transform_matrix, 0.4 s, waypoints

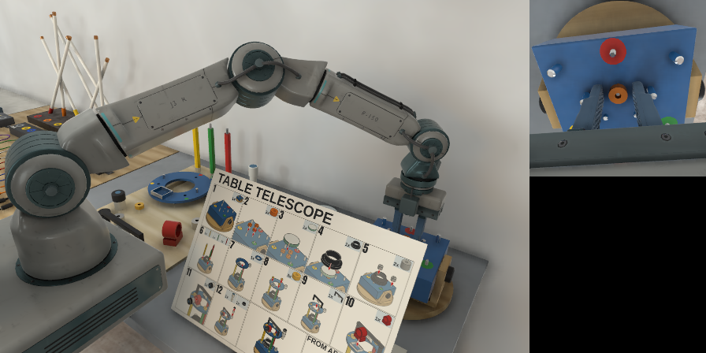R 574 -435 108, 0 1 -100, 4 -100 -1, 33. Base. Camera -198 -623 619, 72 53 -45, 60 -80 1
matrix: 0.999 0.042 0.002 0.574 0.041 -0.999 0.007 -0.435 0.002 -0.007 -1.000 0.108; gripper: 0.033
base: 0.000 0.000 0.000

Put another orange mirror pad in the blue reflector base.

matrix: 0.999 0.042 0.002 0.571 0.042 -0.999 0.007 -0.390 0.003 -0.007 -1.000 0.144
